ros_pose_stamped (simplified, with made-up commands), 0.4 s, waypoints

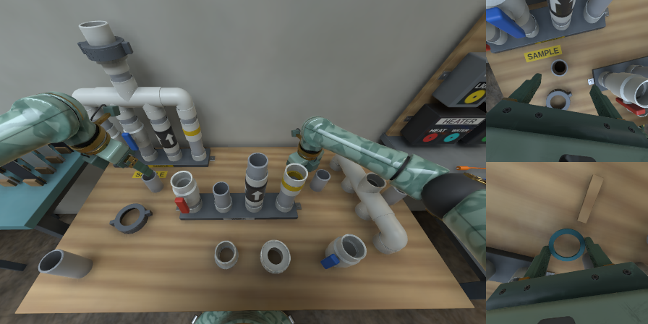R 556 -202 755, 1 1 -100, 50 -86 0, 67. L 494 311 888, 24 -12 -96, -43 -90 1, 94. Base. Head 0 50. Camera 184 0 1273, 64 0 -77, 0 -100 0
right_pose: {position: {x: 0.5558, y: -0.2021, z: 0.7550}, orientation: {x: -0.966, y: -0.260, z: -0.006, w: 0.001}}
right_gripper: {position: 0.0668}
left_pose: {position: {x: 0.4941, y: 0.3106, z: 0.8878}, orientation: {x: 0.966, y: -0.218, z: 0.131, w: 0.034}}
left_gripper: {position: 0.0942}
base: {forward: 0.0000, left: 0.0000, turn_left: 0.000}
head: {pan: -0.002, tilt: 0.873}

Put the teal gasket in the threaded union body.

right_pose: {position: {x: 0.5568, y: -0.2018, z: 0.8603}, orientation: {x: -0.966, y: -0.260, z: -0.005, w: 0.002}}
right_gripper: {position: 0.0610}
left_pose: {position: {x: 0.4931, y: 0.3105, z: 0.9919}, orientation: {x: 0.966, y: -0.218, z: 0.135, w: 0.033}}
base: {forward: 0.0000, left: 0.0001, turn_left: 0.000}
